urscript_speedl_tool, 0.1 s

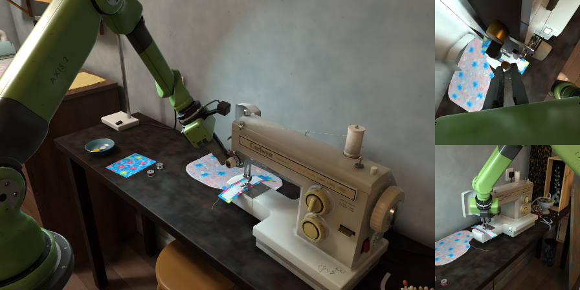R 22 439 750, 56 83 -5, -8 0 -100, 14. Camera 577, 0 46 89, 100 0 0

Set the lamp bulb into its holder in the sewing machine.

speedl(in_tool([0.038, -0.014, 0.020, -0.01, 0.12, 0.10]), a=5)
rq_move(226)
